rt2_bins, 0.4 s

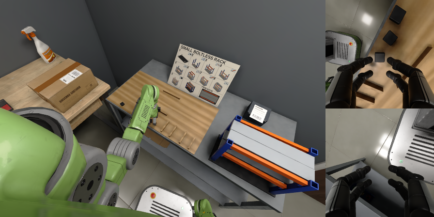R 158 -220 516, -1 -21 -98, -31 93 -19, 40, tips 18 -28 147, 18 28 147, -18 28 147, -18 -28 147. L 505 237 859, 0 0 -100, 97 23 0, 32, tips 18 24 147, 18 -24 147, -18 -24 147, -18 24 147. Base. Head 20 55. Camera 100 25 1627, 54 20 -82, 34 -94 0

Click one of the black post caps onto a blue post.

0 128 128 128 128 128 128 175 128 128 128 128 128 128 128 128 128 128 128 128 128 128 117 128 128 128 192 128 128 128 128 128 128 128 128 128 128 128 128 128 128 128 128 128
